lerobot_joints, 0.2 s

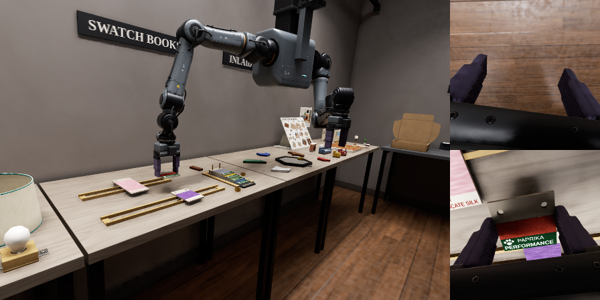R joints 19 96 -101 84 -8 12 75, 67 -692 80, 0 0 -100, -21 98 0, 75. L joints 14 -6 -44 100 11 -115 33, 390 -46 223, 0 0 -100, 0 100 0, 94. Torso joints 567. Base. Camera 990 -1039 382, -81 55 -20, 55 83 6
{"right_j1.pos": 19.3, "right_j2.pos": 96.2, "right_j3.pos": -101.5, "right_j4.pos": 84.2, "right_j5.pos": -8.3, "right_j6.pos": 11.7, "right_j7.pos": 75.1, "right_grip.pos": 80, "left_j1.pos": 13.6, "left_j2.pos": -6.4, "left_j3.pos": -43.7, "left_j4.pos": 100.4, "left_j5.pos": 11.5, "left_j6.pos": -115.1, "left_j7.pos": 33.4, "left_grip.pos": 100, "t1.pos": 566.6, "forward.pos": 0.0, "left.pos": 0.0, "turn_left.pos": 0.0}

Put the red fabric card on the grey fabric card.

{"right_j1.pos": 19.3, "right_j2.pos": 96.3, "right_j3.pos": -101.5, "right_j4.pos": 84.4, "right_j5.pos": -8.3, "right_j6.pos": 11.6, "right_j7.pos": 75.0, "right_grip.pos": 68, "left_j1.pos": 13.6, "left_j2.pos": -6.3, "left_j3.pos": -43.6, "left_j4.pos": 100.5, "left_j5.pos": 11.5, "left_j6.pos": -115.1, "left_j7.pos": 33.4, "left_grip.pos": 100, "t1.pos": 566.6, "forward.pos": -11.4, "left.pos": 53.3, "turn_left.pos": 0.0}
